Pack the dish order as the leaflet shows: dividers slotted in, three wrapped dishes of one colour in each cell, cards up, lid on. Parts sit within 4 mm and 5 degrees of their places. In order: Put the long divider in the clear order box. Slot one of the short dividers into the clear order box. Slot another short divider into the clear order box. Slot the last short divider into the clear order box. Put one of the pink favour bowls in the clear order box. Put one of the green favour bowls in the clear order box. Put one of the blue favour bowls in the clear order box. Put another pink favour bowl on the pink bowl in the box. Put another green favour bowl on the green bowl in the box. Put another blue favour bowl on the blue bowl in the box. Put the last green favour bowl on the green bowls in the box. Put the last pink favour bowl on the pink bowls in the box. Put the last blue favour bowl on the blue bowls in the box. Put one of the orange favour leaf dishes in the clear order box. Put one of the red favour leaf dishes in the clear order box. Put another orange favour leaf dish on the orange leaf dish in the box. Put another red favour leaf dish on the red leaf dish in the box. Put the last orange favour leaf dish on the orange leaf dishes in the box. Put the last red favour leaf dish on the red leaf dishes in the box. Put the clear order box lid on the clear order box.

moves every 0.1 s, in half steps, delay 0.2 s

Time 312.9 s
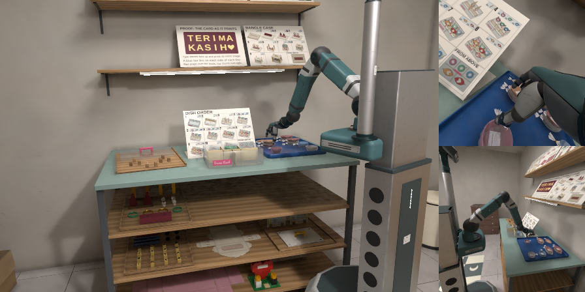C512 R580595720475594521468471590050t515502625i515592626m507543574e630480641

R519494463482488476500
R514496469485490481500
R510498477490492487500
R506498488494496492500
R504500495
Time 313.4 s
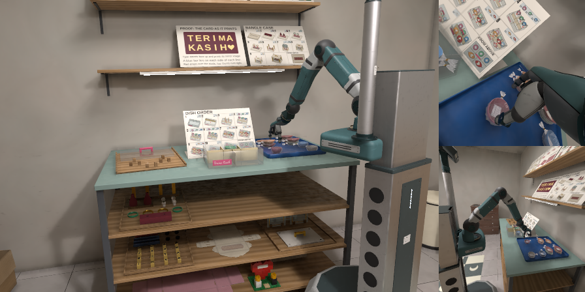C512 R585593710494600505454492589050t515502625i515592626m507543574e632472635

hold
hold
R498500501501500502500
R493502508508500504500
R486502518513498507500
R476502528521498511500
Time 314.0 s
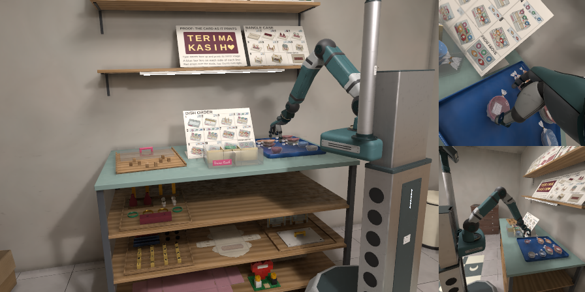C512 R585593710496600504453494588050t515502625i515592626m507543574e633472634

R470502536527498515500
R466504538531498517500
R464508538531496517500
R468520534528498514500
R475532527521498511500
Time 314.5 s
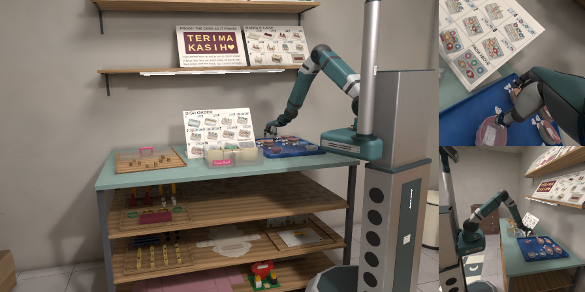C512 R577594720484595525454470583050t515502625i515592626m507543574e629477639

R487544513513500507500
R500544507
R517530515503502498500
R523514520504502495500
R518502514
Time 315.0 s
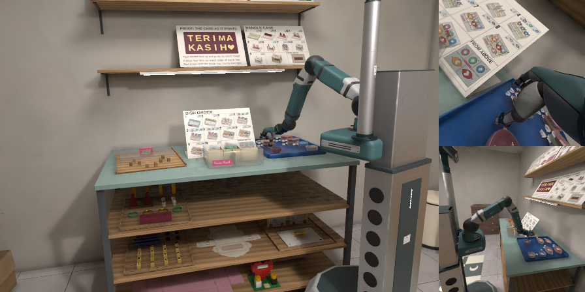C512 R572602726477590537455456578050t515502625i515592626m507543574e624489646

R511492504
R505472496
R506460485493500498500
R515460471482502493500
R528470458474504490500
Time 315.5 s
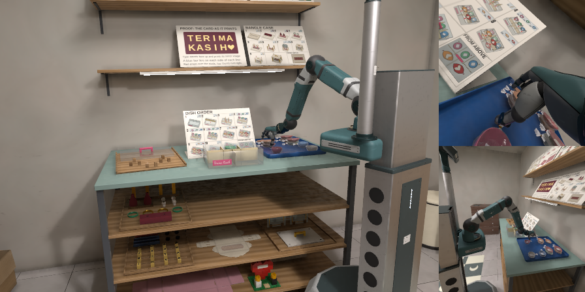C512 R576600728480590538455457578050t515502625i515592626m507543574e626489647

R536482452470504488500
R538490451469504486500
R536492455470504488500
R531494461473504488500
R522496470480502490500
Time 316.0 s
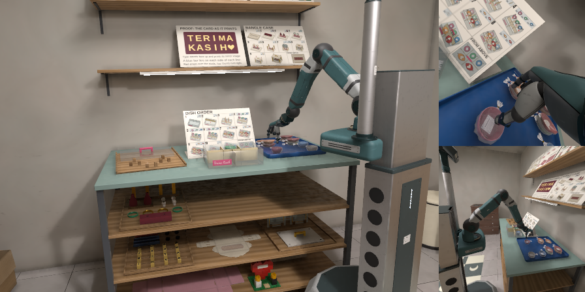C512 R583594718489598518454479586050t515502625i515592626m507543574e631476638

R515498481488502494500
hold
hold
hold
R502508499
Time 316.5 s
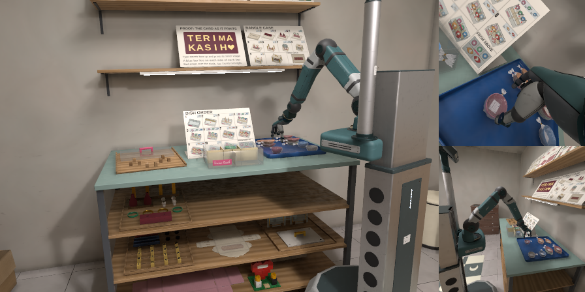C512 R588593711496600503455495589050t515502625i515592626m507543574e634472635

R500522497500498497500
R500536497500496497500
R500548500500496497500
R500548500
R500538500
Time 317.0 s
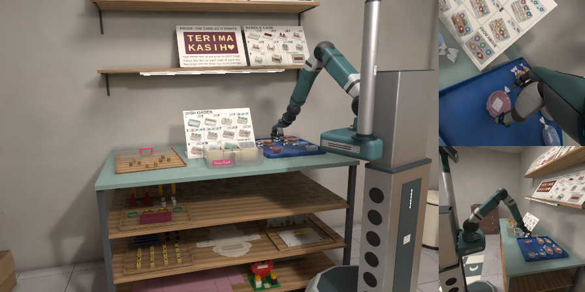C512 R588599711497600503454496589050t515502625i515592626m507543574e633474637

R502524499
hold
hold
hold
Rt500504500i500496500
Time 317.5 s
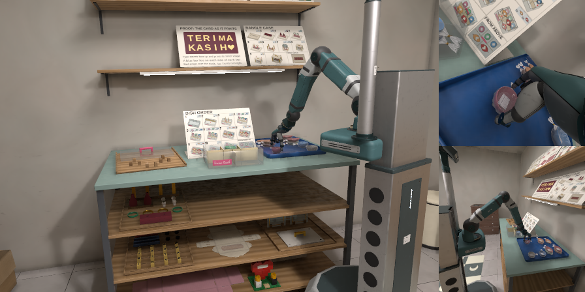C512 R588606711498600503453496588050t515502625i515592626m507543574e630479641

hold
Rt500504500
Rt500504500i500496500
hold
Rt500503500i500496500
Rt500503500i500496500
Rt500499500i501500500
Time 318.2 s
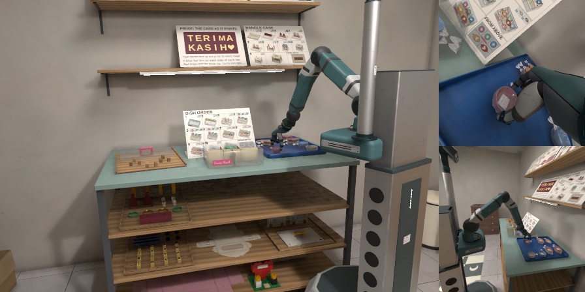C512 R588606711498600503453496588042t515508625i515586626m507543574e630479641

Rt501503500i501497500m500500499
Rt501506500i501494500m500500497
hold
Rt500507500i500494500m500500497
Ri500494500m500500497
R500494497m500500497
R502478499m500500497
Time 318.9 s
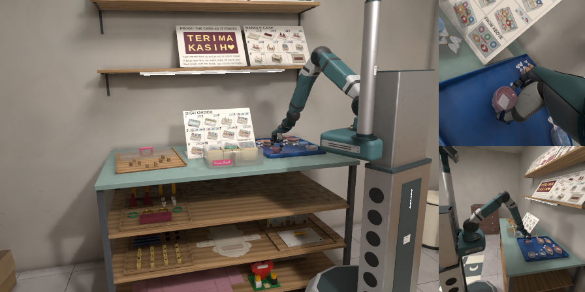C512 R588606711498600503453496588040t515509625i515584626m507543571e630479641

R502456499
R500434497m500500497
R488426491500496500500
R459434483500490500500
R432452474500486500500m500501499
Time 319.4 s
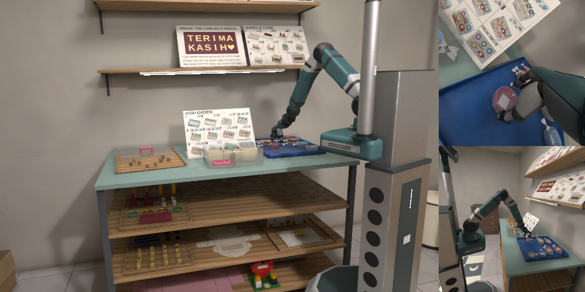C512 R588599711498600503453496588039t515509625i515584626m507543567e633474637

R412474467500484500500
R402486462500482500500
R400492461501482502500
R398492460501482502500
R397494458500482500500
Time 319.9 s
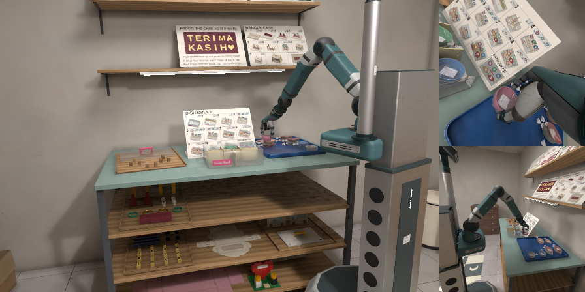C512 R570585705497600503442496581040t515509625i515584626m507544565e628470629

R397494458500482500500
R397494458501484502500
R396494456500484503500
R397496455498486501500
R396496456501486502500
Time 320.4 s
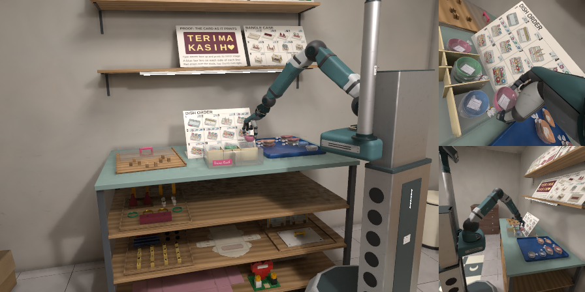C512 R546584696497600503430496572040t515509625i515584626m507544565e618474627

R396496456501486502500
R397498455501486502500
R399498454501486502500
R400498456501488502500
R408500460501490502500
